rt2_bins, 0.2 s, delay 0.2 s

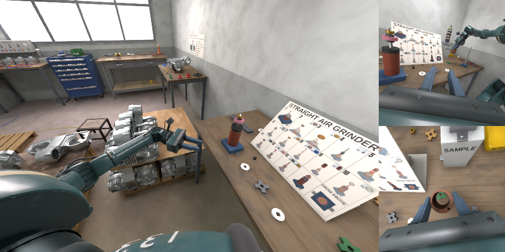R 334 -433 166, 30 -26 -92, -66 -75 0, 51. L 479 118 167, -2 -100 -1, -100 2 0, 30. Base. Camera 111 28 558, 75 26 -61, 33 -95 0

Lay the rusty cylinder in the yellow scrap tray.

0 109 96 129 128 129 121 159 128 128 128 128 128 128 184 128 128 128
